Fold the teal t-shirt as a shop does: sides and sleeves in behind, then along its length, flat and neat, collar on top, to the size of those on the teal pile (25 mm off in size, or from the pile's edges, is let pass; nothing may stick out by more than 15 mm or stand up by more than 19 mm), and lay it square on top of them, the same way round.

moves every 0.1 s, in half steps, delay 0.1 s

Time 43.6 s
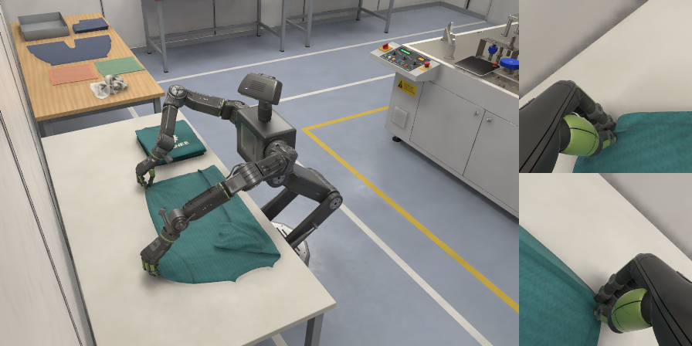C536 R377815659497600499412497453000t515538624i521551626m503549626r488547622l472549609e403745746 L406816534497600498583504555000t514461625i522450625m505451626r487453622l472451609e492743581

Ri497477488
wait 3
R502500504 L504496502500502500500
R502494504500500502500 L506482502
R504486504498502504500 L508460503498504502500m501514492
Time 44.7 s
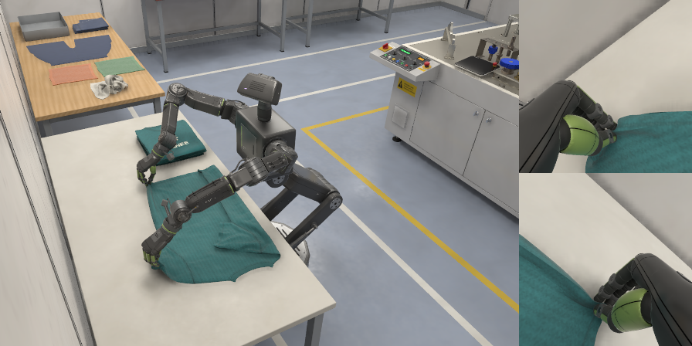C536 R378811659494600497412493454000t515538624i521552626m504549626r488547622l472549609e403743747 L409804536495600497585505552000t514460625i522450626m503452626r488453622l472451609e497737581

R509480507 L523448512498504504500
R511480507498500504500 L527448516e542476497
R513482509498500504500 L529448518498504502500
R513484509498500504500 L531452518498504502500
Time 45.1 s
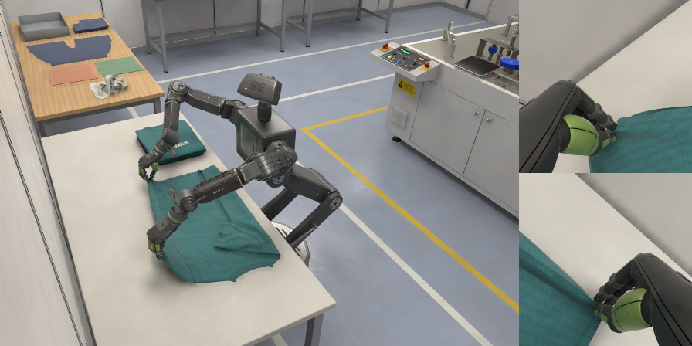C536 R379807660491600496412490454000t515538624i521552626m504549626r488547622l472549609e404741749 L414793538493600496586508550000t514460625i522450626m503452626r488453622l472451609e506730581

R515484509498500504500 L534454520498504502500
R515484509496500502500 L536458521498504502500
R515484509496500502500 L540460521498502502500
R517486511498500504500 L542462523498502502500
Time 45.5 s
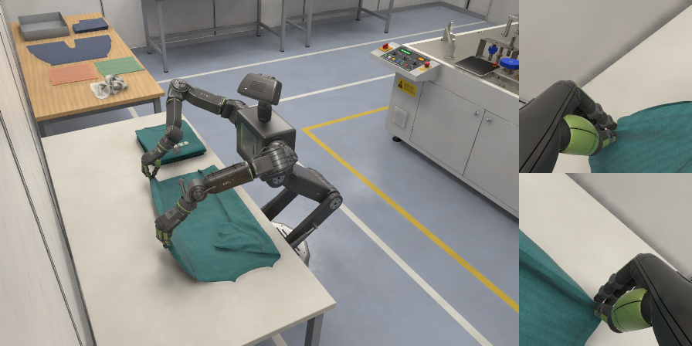C536 R382804662489599494412487454000t515538624i521552626m504549626r488547622l472549609e405739751 L421784542491599495587511548000t514460625i522450626m503452626r488453622l472451609e516725581

R519488511498500504500 L542466523498504502500
R519488511498500504500 L544468523498504502500
R517488511498500504500 L546470525498504502500
R517490511 L546474525498504502500
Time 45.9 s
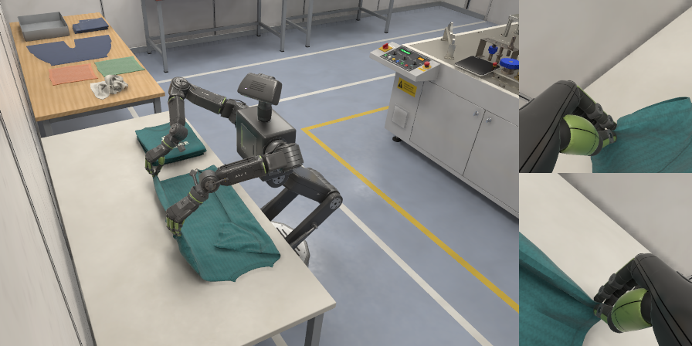C536 R386801664485599493413484454000t515538624i521552626m504549626r488547622l472549609e406738753 L430777547488599494588513545000t514460625i522450626m503452626r488453622l472451609e528721582

R519492511498500502500 L548478526498502502500e555492510
R521494512498500504500 L548482526498502502500e555494512
R521494512496500504500 L550484526498504502500
R521496512496500504500 L550490526498504502500
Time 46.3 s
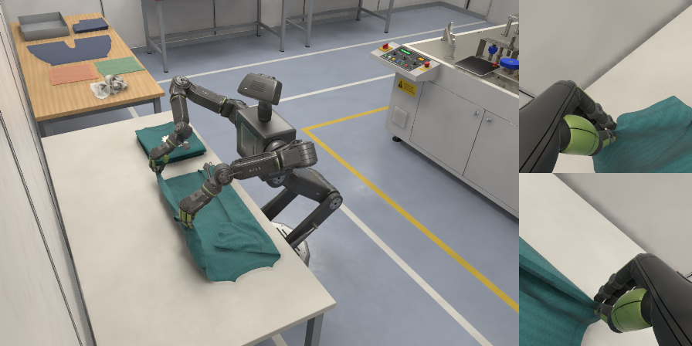C536 R390800666483598492413481455000t515539624i521552626m504549626r488547622l472549609e406737755 L441773552486599493589516543000t514460625i522450626m503452626r488453622l472451609e541720584

R521496512498500504500 L550492526496504502500
R519498513498500504500 L550496528498504502500
R519500513498500504500 L550502528498504502500e559520510
R521502512498500504500e502494502 L550506526498504502500
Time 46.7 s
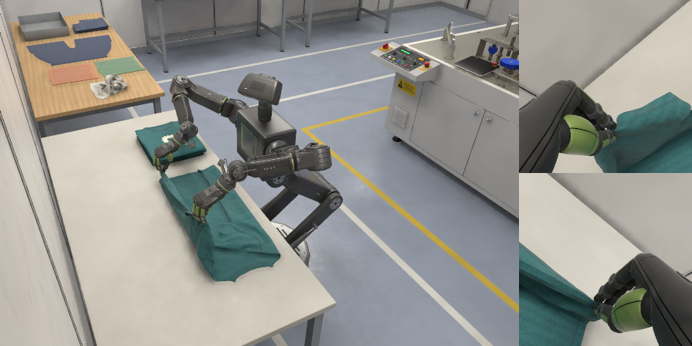C536 R394800668480597490414477455000t515539624i521552626m504549626r488547622l472549609e407737757 L452772558483598492590519540000t514460625i522450626m503452626r488453622l472451609e555724585

R521502512498500504500e502494500 L550508526498504502500
R519504511498500504500e500498500 L550512526498504502500
R517506511498500502500 L548516526496502500500
R519506513498500502500 L544520527496502500500
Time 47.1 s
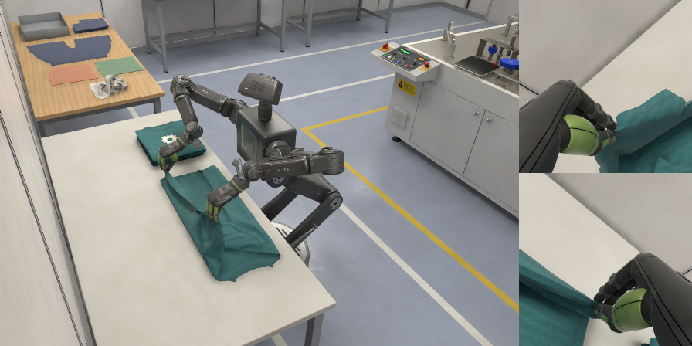C536 R398801670477597488415474455000t515539624i521552626m504550626r488547622l472549609e407736757 L463775563480598490590522537000t514460625i522450626m503452626r488453622l472451609e568730588

R517506513498500504500 L544522527498504502500
R517508511498500504500 L544524525498504502500
R517508509498500504500 L544526521498504502500
R517508509498500504500 L540530521498504500500
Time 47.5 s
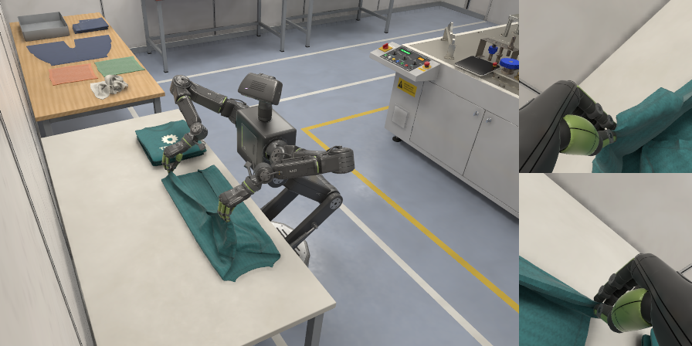C536 R402802672474596487415471456000t515539624i521552626m504550626r488547622l472549609e407737757 L472780569478597489591524535000t514460625i522450626m503452626r488453622l472451609e578733595

R515508511498500504500 L538534521498504500500
R515510509496500502500 L538536521498502502500
R513510509496500504500 L536538519496502502500
R513512509498500504500 L531540518496504500500
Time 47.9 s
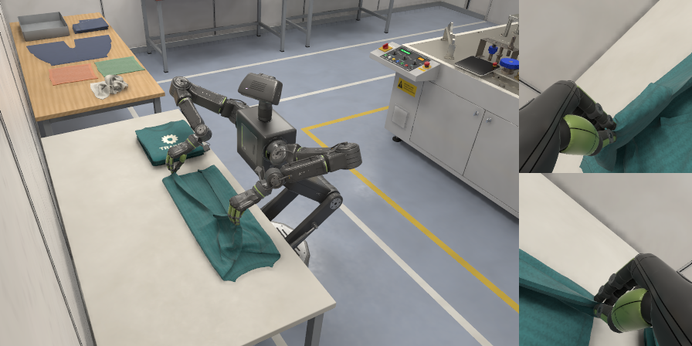C536 R406804674471595485416468456000t515539624i521552626m504550626r488547622l472549609e406738756 L481788573476596488591526532000t514460625i522450626m503452626r488453622l472451609e586733603

R511514507498500504500 L527544516498504500500
R508514505498500504500 L525546514498504502500
R508514505498500504500 L523548510496504502500
R506514506498500504500 L519550509496504502500
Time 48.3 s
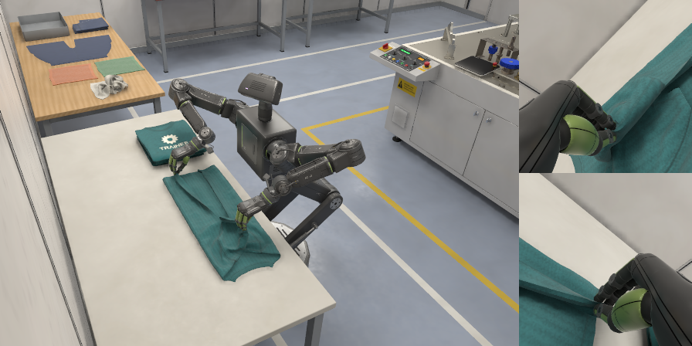C536 R408807675468593484417464457000t515539624i521552626m504550626r488547622l472549609e405740754 L487798576474596487591529529000t514460625i522450626m503452626r488453622l472451609e590733608

R504514506498500504500 L513550507498504502500
R502512504498502504500 L506542506498502502500
R500508500498500502500 L502530502498502502500
L500514502498502500500
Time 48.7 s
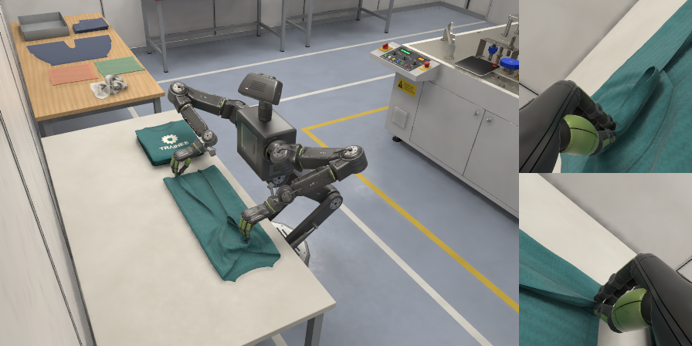C536 R409810676465592482418461457000t515539624i521552626m504550626r488547622l472549609e404743751 L490808578472595486591531526000t514460625i522450626m503452626r488453622l472451609e593740608

R498502502
L498498502
R498500502
hold
hold
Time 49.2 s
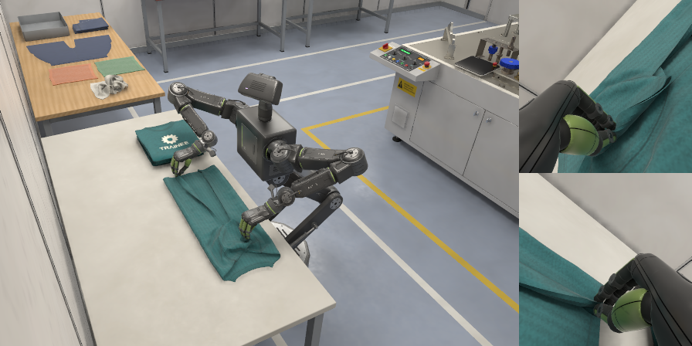C536 R409810676465592482419461457000t515539624i521552626m504550626r488547622l472549609e403744751 L490809578472595485592531525000t514460625i522450626m503452626r488453622l472451609e593742607

L496500500
R496500502
hold
hold
hold
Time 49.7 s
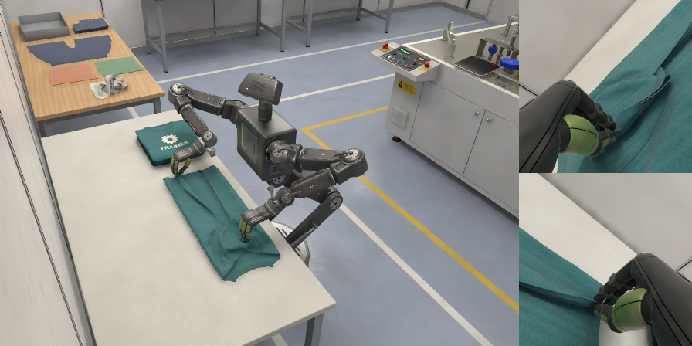C536 R409810676465592482419461457000t515539624i521552626m504550626r488547622l472549609e403744751 L490810577472595485592531525000t514460625i522450626m503452626r488453622l472451609e593743607

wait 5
R498502500500500498500t504531484i498483492m500493495r499504500l499504501 L500500502t505466482i498517492m502507495r499496501l499496501
R498504502502500496500t501509496i500503499m500508499r499514501l498513501 L502500502502500496500t503490495i499498499m501491500r499486501l498488501
R498502502502500494500t500487500i499516500m500517499r500522500l500520500 L502498504504500494500t501514499i500483500m501480499r500478500l499481501
R498500502503500492500t499481501i498518500r500516500l501519499 L504498504505500492500t501520500i501480500m500483500r500484500l501481500
R500502502503500492500t499479501i499517499m500515500r501509499l502511499 L506500504505500492500t501522501i500481499m500485500r501491499l501489499
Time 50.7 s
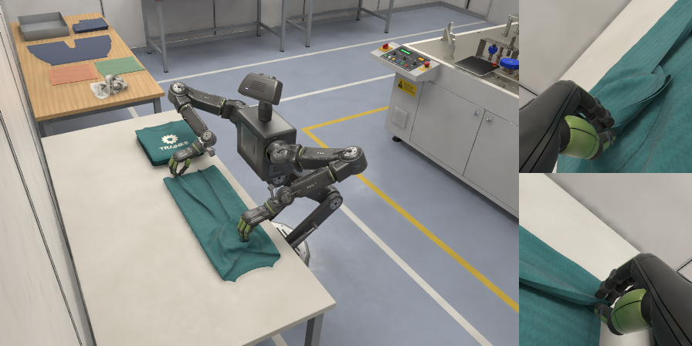C536 R409811676468593483417464457011t516535623i521561626m504561625r487564622l471565610e403744752 L491810578475596487592528526010t515464623i521440626m504438625r487436622l471436611e592740606

R502502502505500490500t500491500i500507499m500508500r501505499l501506499 L508500505505500488500t500510500i500492499m500493500r501494499l501494499
R506500504507500485500t500498500i500501500m500504500 L511498507507500485500t500502500i500499500m500497500e478460504
R509500507509500481500r500503500 L513498507509500483500r500497500e484472503
R513502509510500479500 L515498509511500481500
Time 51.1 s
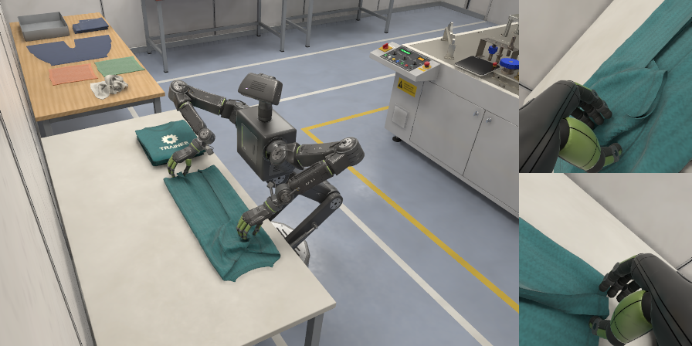C536 R410812677477597488414474455036t515521624i521572625m504572625r488571621l472574609e404742754 L493810579484598492595518527035t515479624i521428625m504428625r488428621l472427609e587731607

R517500509510500479500t500501500e507482510 L517498511511500481500
R519500511510500479500e507484510 L517496509509500481500
R521498512511500481500e507486508 L521496508509500481500
R521498512509500483500 L523498510509500483500
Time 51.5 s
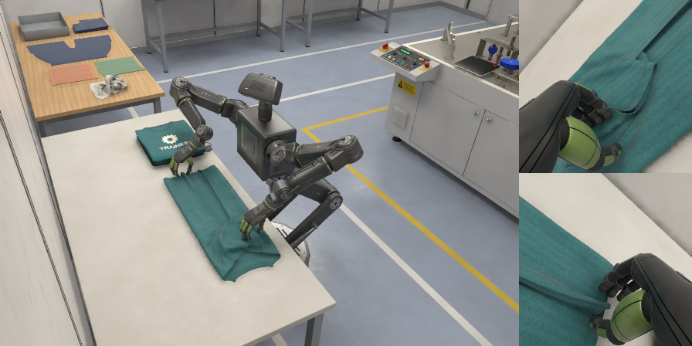C536 R415812679493600496411492454034t515522624i521571626m504572625r488572621l472574609e405739756 L498810581498600499596502528035t515478624i521429626m504428625r488428622l472427609e586728607

R523500514507500483500 L525496512509500485500
R525500514507500483500 L525494512507500485500
R525500514509500483500 L525492510507500485500
R523500514507500485500 L523494508507500487500
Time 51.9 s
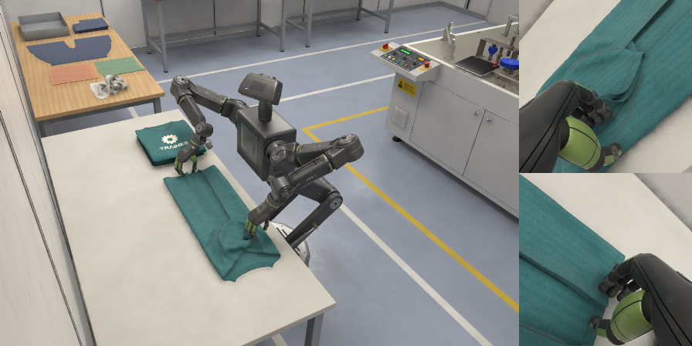C536 R421812682505600502411505454034t515522624i521571626m504572625r488572621l472574609e406738758 L504809583510599505595489528035t515478624i521429626m504429625r488428622l472427609e587728609

R519498511505500490500 L519492507505500490500
R515498509505498492500 L514490505503500490500
R509494507504498494500 L508488503503500492500
R504490506502500494500 L504486502504500496500
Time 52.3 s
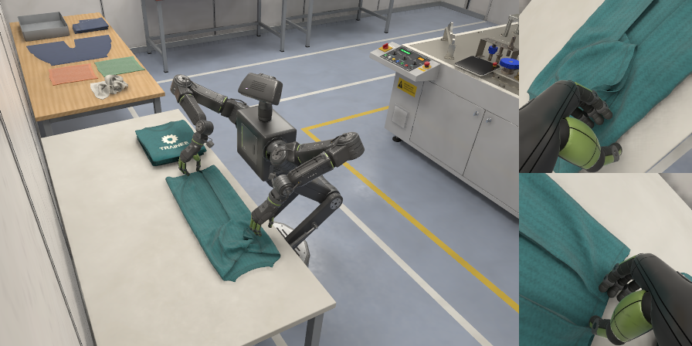C536 R426812685513599507412514454034t515522624i521571626m504572625r488572621l472574609e407737758 L509808584517598509594481527035t515478624i521429626m504429625r488428622l472427609e588727611

R504482504502500494500 L502480500502500496500
R504472502502500496500 L502474498502500496500
R502466504502500498500 L502468500502500496500
R502462504502500498500 L502464500
